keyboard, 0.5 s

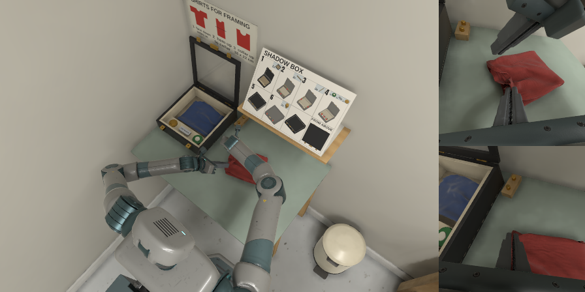R -49 1480 842, -1 88 48, 90 21 -38, 4. L -98 1521 749, 69 67 28, 63 -37 -69, 3. Base. Camera 1565, -8 87 49, 100 9 0

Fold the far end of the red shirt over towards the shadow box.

R> d1 z4 L> a1 r1 w1 z31
